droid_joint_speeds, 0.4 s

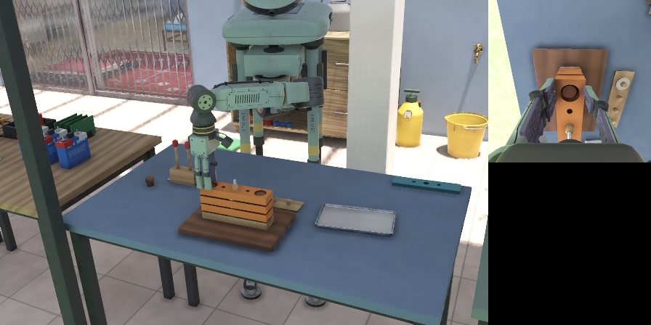R joints -35 110 84 87 -110 -97 48, 758 -103 144, 0 0 -100, -98 21 0, 46. Torso joints 590. Base. Camera 2087 331 826, -88 -22 -42, -21 98 -6

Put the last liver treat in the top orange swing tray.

[0.05, 0.00, 0.00, -0.10, 0.01, -0.03, 0.04, 0.61, 0.000, 0.000, 0.000, 0.000]
